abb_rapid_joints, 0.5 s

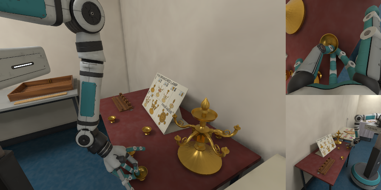R joints -56 89 108 -136 53 18, 382 224 27, 67 -1 -74, -74 0 -67, 1, tips 0 -8 146, 104 -34 137, 6 6 147, -6 6 147, -106 -34 135. Torso joints 898. Base. Camera 501 -153 544, -15 91 -40, 99 14 -7
MoveAbsJ [-55.5,88.8,108.4,-136.1,53.2,17.8], vmax, fine, tool0;
g_MoveTo 0.8;
Set_thumb [0.0,-7.8,145.5];
Set_index [103.8,-33.8,136.8];
Set_middle [6.2,6.4,147.2];
Set_ring [-5.8,6.2,146.9];
Set_little [-105.6,-34.3,135.0];
Set_torso [897.6];
Set_base [0.0,0.0,0.0];

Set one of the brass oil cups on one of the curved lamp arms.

MoveAbsJ [-55.2,77.2,116.9,-137.1,51.3,14.1], vmax, fine, tool0;
g_MoveTo 0.0;
Set_thumb [0.0,6.8,136.1];
Set_index [99.9,-32.9,140.3];
Set_middle [-4.0,-5.0,137.2];
Set_ring [4.9,-6.9,137.0];
Set_little [-93.1,-30.5,142.9];
Set_base [0.1,0.2,0.0];
